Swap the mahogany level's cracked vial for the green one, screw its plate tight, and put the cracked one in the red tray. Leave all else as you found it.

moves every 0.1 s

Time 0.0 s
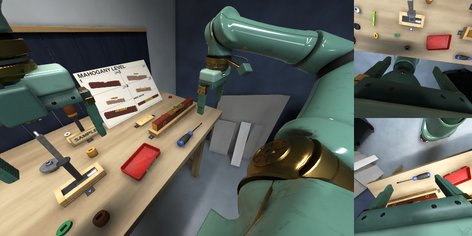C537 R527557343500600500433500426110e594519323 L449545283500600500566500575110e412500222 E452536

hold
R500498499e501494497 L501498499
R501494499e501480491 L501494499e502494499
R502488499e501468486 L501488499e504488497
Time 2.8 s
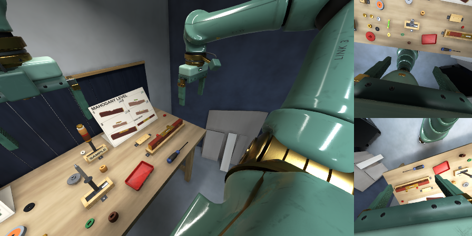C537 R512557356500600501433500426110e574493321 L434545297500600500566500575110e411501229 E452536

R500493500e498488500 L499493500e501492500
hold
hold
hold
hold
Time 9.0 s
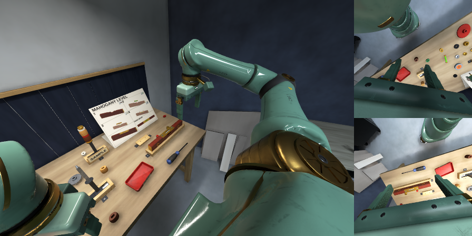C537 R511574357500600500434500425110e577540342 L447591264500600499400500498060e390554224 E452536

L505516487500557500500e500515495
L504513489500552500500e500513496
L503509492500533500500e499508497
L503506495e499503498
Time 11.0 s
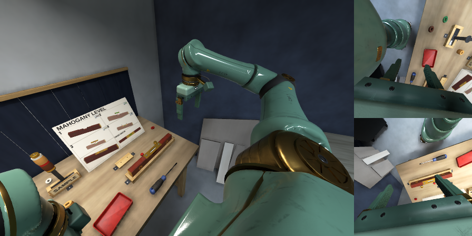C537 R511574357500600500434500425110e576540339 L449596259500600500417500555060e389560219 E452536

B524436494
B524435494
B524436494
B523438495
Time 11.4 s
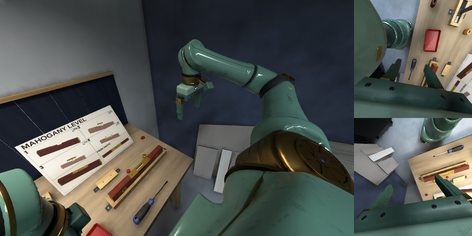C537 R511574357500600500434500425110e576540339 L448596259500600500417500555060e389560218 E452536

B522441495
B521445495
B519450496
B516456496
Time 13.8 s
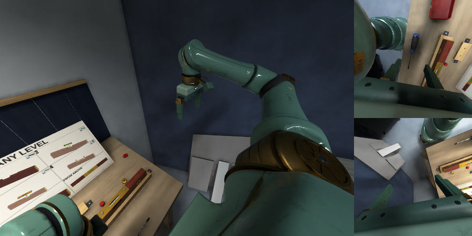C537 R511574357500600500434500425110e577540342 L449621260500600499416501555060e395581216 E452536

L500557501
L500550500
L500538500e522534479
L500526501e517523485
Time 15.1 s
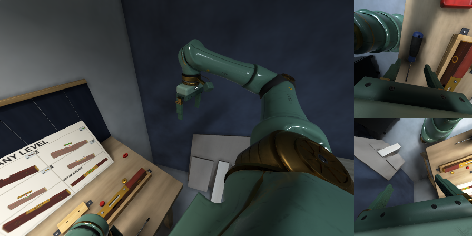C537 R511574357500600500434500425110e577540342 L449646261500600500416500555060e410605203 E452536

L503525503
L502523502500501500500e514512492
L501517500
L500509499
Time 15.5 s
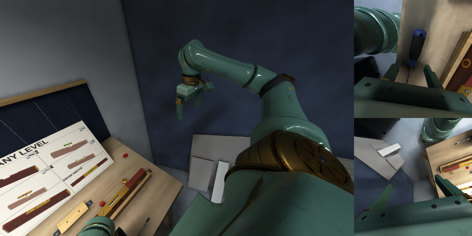C537 R511574357500600500434500425110e577540342 L450656262500600499417500556060e415609200 E452536

L500503500
hold
hold
hold
L500509499
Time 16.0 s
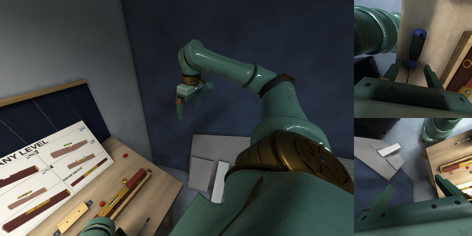C537 R511574357500600500434500425110e577540342 L450657262500600500417500556060e415610200 E452536

L500517499
L500519499
L500515500
L501510500
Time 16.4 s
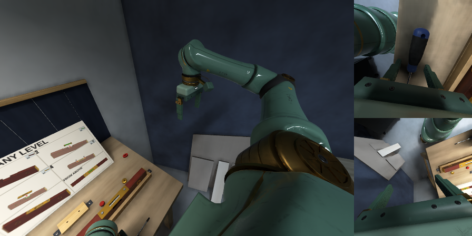C537 R511574357500600500434500425110e577540342 L450664262500600499417500556060e417611198 E452536

L501506500
L500502500
hold
hold
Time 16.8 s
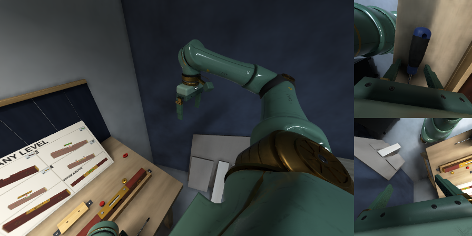C537 R511574357500600500434500425110e577540342 L450665262500600500417500556060e418612198 E452536

L500499500500500500460
L500499500500500500460
L500500500500500500460
hold
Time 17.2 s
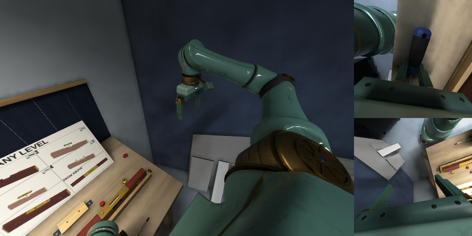C537 R511574357500600500434500425110e577540342 L450665262500600500417500556026e418612198 E452536

hold
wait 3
R491500491498498502460 L500487499
R481500481495496505460 L500473499
R469499470492494507460 L499458500e488490510
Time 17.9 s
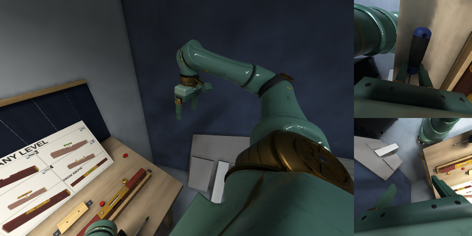C537 R507574353497600497436495424078e576540343 L450660262500600500417500556026e416610199 E452536

R460499461490493510482 L499448500
R454499454489492512500 L495442502500498499500
R450499451488491514500 L491443503501493498500
R449498450488491515500 L490457504503478495500
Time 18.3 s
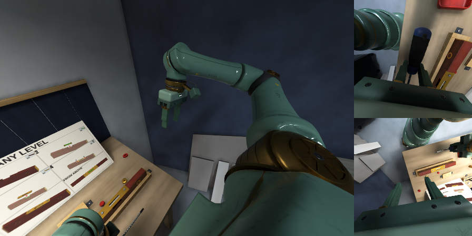C537 R489574335483597481447474419060e567539347 L448637263501600501414500552026e406600206 E452536

R448498449488491515500 L492471504505462491500e484487493
R448497448488491516500e469502510 L493478504505453488500e490496484
R449497449489491517500e468504509 L492480505504452487500e491497482
R450497451490492517500 L491480506503453485500e492496482
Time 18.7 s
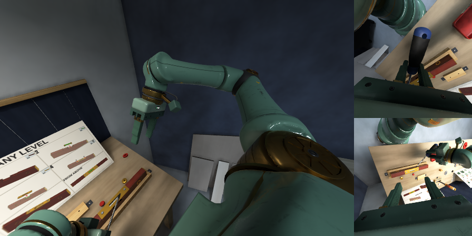C537 R470573317469588464463454419060e554539351 L445628264511599511401511501026e400596202 E452536

R452499453490493517500 L490481506502453483500e492497481
R459505458492495513500 L489481506500453482500e493497480
R468512467495497509500 L489481505499454480500e494497481
R479515477 L488480505497455479500e494496481
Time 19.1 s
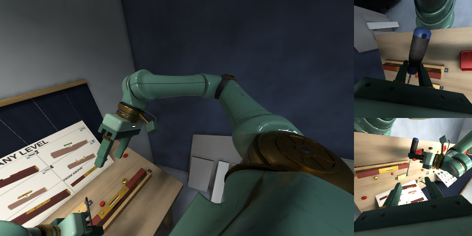C537 R452574298457576451481439423060e539545353 L441620267522594524429533438026e397595193 E452536

R488515486 L488480506496457477500e495496482
R494509493 L488480507495458475500e496496483
R497504497 L488481506493458474500e496497483
R499501499 L489481505492459473500
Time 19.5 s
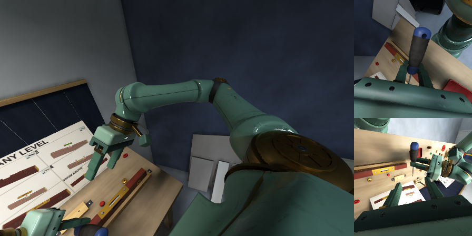C537 R446579293455574450483438424060e534547353 L435610270535585539503540409026e395593186 E452536

L490481506491460471500
L492482507490462470500
L494484508489466471500
L501486514492475477500
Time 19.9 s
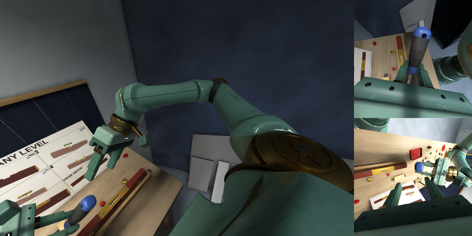C537 R446579293455574450483438424060e534547353 L432604273543576549559517421026e394591181 E452536

L507488520495485486500e502503517
L512492521498493494500e503505523
L515496517499498498500e504504521
L510499509e503502512
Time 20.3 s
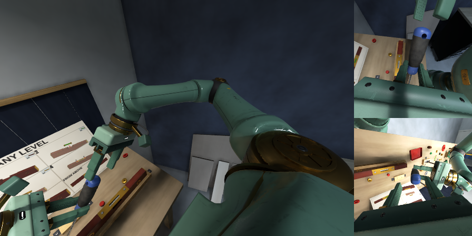C537 R446579293455574450483438424060e534547353 L435600280547571553575500434026e395592189 E452536

Le501501504
hold
hold
E502501
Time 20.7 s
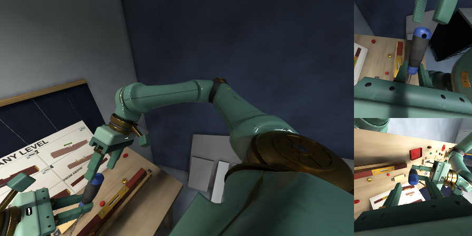C537 R446579293455574450483438424060e534547353 L436600282547571553575500434026e395592190 E452536

E518507
E547519
E581533
E609545
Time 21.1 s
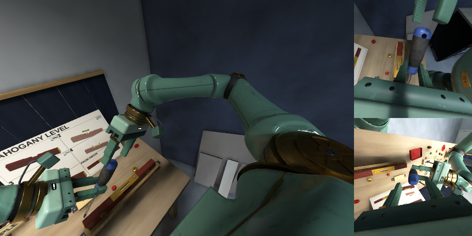C539 R453579298450574455475438426060e547546349 L442599288552571548568500426026e391591201 E458539

E623550
E620549
E600541
E566527
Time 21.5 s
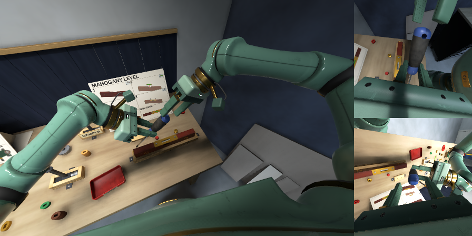C552 R496574314434574488440438450060e602542308 L481595311569571513519500402026e393587263 E490552

hold
hold
hold
hold
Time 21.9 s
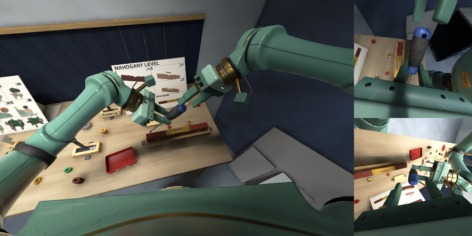C555 R506573314433574495435438457060e610541296 L490594313570571505508500400026e397586276 E496554

hold
hold
R492508497
R484516496500499501500
R478522496
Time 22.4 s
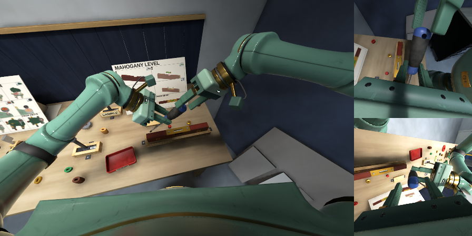C555 R502577313432574495435437457060e608543298 L491594313570571505507500400026e397586276 E496554

R477524498500500500500
R480521498
R485516498
R491509499
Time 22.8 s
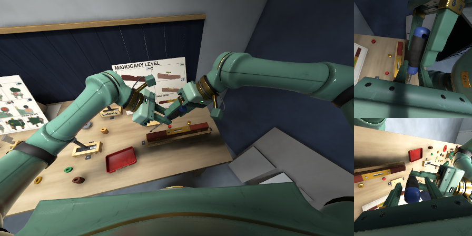C555 R494585312433574495435437457060e601548302 L491594313570571505507500400026e397586276 E496554

R496504499
R499501499
hold
hold
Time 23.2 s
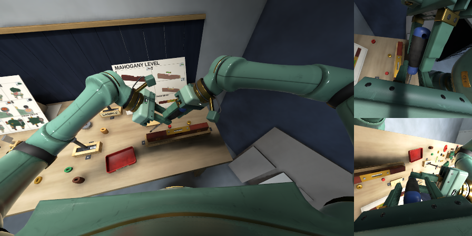C555 R493587312433574495435437457060e600549303 L491594313570571505507500400026e397586276 E496554

R500499500500500500460
R500499500500500500460
R500499500500500500460
R499499499500500500470
hold
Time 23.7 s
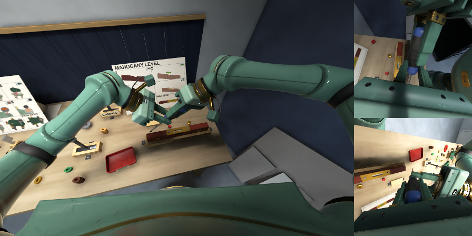C555 R493587313433574495435438457030e600549303 L491593313571571505507500400026e397586276 E496554

hold
L501500500500500500534
hold
L500500500
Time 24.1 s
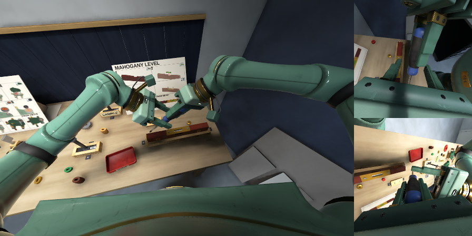C555 R493587312433574495435438457030e600549303 L491594313571571505507500400060e397586276 E496554

hold
L499499499
L498498499
L493493499
L486485499
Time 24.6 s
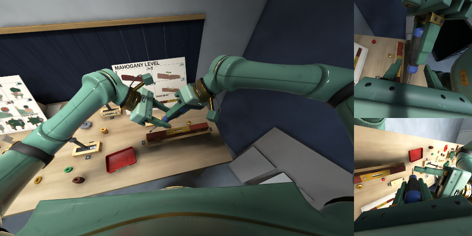C555 R493587312433574495435438457030e600549303 L489592313571571505507500400060e396585276 E496554

R502500501502497499500 L476479498
R505501504507492495500 L465474496
R509503509512485490500 L461478495506507504500
R513505513516479485500 L462488494516519510500
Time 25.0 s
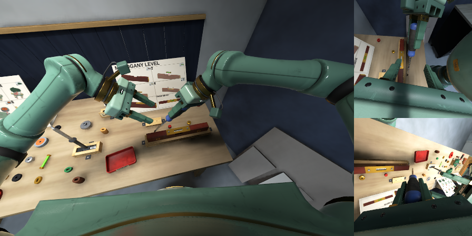C555 R495588315439579495436447444029e599547304 L476583312569572505504503400060e385576273 E496554

R517506517519472482500 L463498494523528515500
R520506520520466479500 L463504494523531516500e488489493
R522506521518462477500 L462506493522533516500
R522506521515460476500 L461508492520534516500
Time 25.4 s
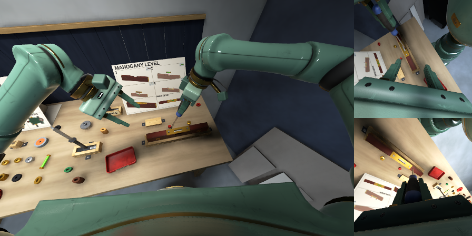C555 R504591324470595496468487406029e591540308 L459584308552585504453532418060e379571269 E496554

R520506519512462477500 L460507492519535516500
R517505516508465479500 L460507492517537517500
R513508512505473483500 L460507492515537517500
R510514509502484490500 L460507492512537516500e491494488
